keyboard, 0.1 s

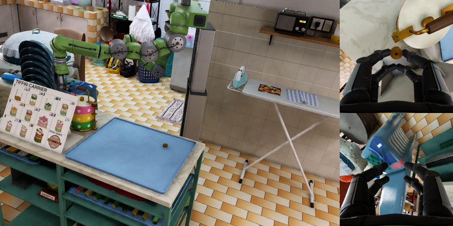R -362 769 2188, -52 85 8, 40 33 -86, 35, tips 18 -26 147, 18 25 146, -18 25 146, -18 -26 146. L -529 712 1564, 1 100 0, 64 0 -77, 21, tips 18 18 146, 18 -19 146, -18 -6 143, -18 7 143. Base. Camera 1761, 5 46 89, 99 -11 0

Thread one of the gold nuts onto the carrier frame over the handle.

L> f1 x15
